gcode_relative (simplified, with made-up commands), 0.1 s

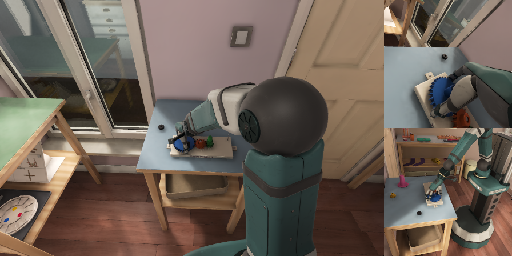R 547 126 836, 0 1 -100, 98 21 0, 85, tips 16 -3 125, 18 96 127, 7 98 126. Camera 21 162 1436, 71 -10 -70, -14 -99 0

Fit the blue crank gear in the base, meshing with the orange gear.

G91 G1 X0.0 Y0.0 Z0.0 A0.0 B0.0 C0.0 S86.8
M100 (thumb) 0.0 -2.5 -0.1
M100 (index) 0.0 1.2 -1.0
M100 (middle) 0.0 2.3 -0.1
